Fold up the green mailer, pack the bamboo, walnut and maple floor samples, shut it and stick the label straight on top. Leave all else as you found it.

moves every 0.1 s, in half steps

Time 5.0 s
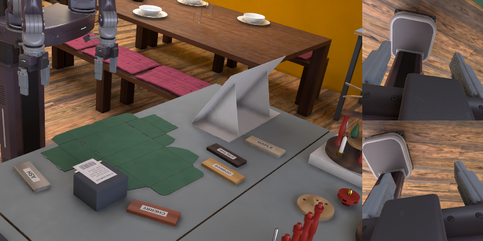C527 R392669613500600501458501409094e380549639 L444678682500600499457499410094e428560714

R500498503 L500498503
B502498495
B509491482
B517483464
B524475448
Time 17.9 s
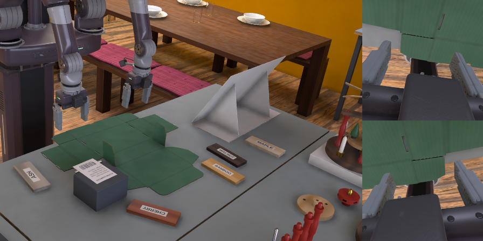C527 R425693600498600508431505428094e400574616 L476693653492600501431495428094e459574677

R460522533 L464520538
R482510516500500503500 L484510518503500500500
hold
R497498502
L497498502
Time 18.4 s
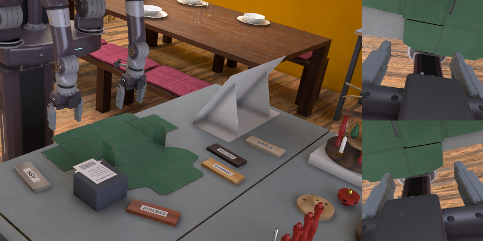C527 R420697605496600508431503427094e401575617 L472696658492600504431497428094e458575676

R498502501 L497502502
R501524502 L500524497
R504548499502502499500 L505548494498500501500
R504560499 L504560495
R503558500 L500558497
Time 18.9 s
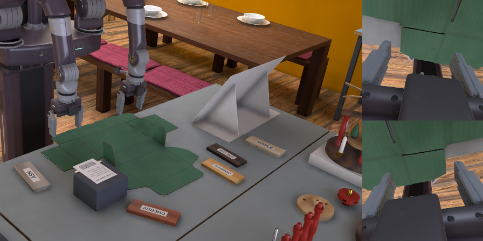C527 R420705604496600509431504428094e404582614 L472705657491600504431496428094e461582674

R498546504 L497544500
R498528504 L496528501
R503512508 L493512498
R509504511 L489502493
R510504513 L489502489
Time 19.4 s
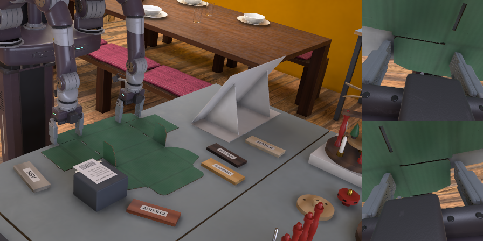C527 R421711606496600508431503428094e406587613 L471711656492600504431497428094e461588671

R510504513498500501500 L490502490502502499500
R507502509493500508500 L491500495508502494500
R509500511488500514500 L491498495515500486500
R507498512485500517500 L491496495516500485500
R509498511487500513500e516506523 L492496493515500486500e474500472
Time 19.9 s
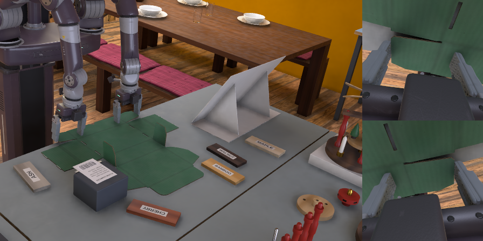C527 R421710606487599499431490429094e410587618 L470710655501599513431510428094e456587667

R510496513490500510500 L492494493511502491500
R510494513492498509500 L491492492509502493500
R510490513495498506500 L494490495506500495500
R509488511496498505500 L493488498505500496500
R503488508500500503500 L496486501500500500500
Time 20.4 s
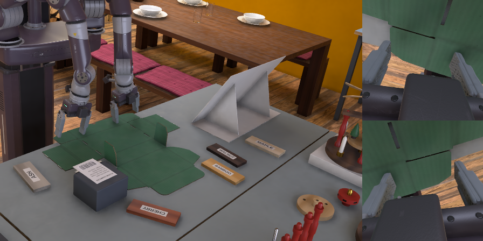C527 R423708608480598491432479429094e413586624 L469707654508598521432520430094e452586663

R497488502503500498500 L498488504497500502500
R484494489513500487500 L508496514489500511500
R474504477521500481500 L518504524480500520500
R478522479521500478500 L518522519477500523500
R489536489518500481500 L510536510479500519500
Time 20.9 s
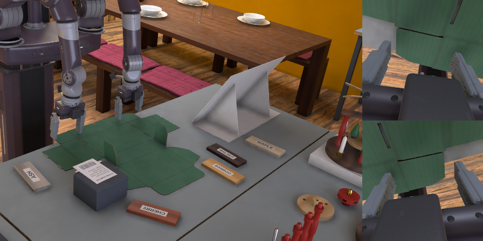C527 R420708605491600503431496428094e408585615 L472708657496600509431504428094e460585669

R496528495510500487500 L505528504486500511500
hold
R497506500
L498504501
R498506501
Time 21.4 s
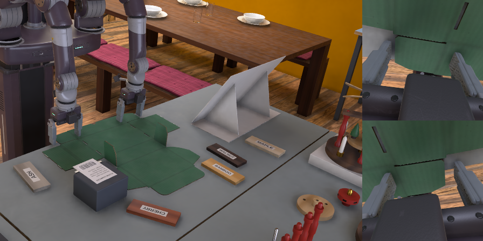C527 R420711604496600508431503428093e406587612 L472711657492600503431497428093e464587671

R510504510 L498502497
R519504518 L495502494501502502500
R522504521 L493502491
R515504516 L490502490
R509504511
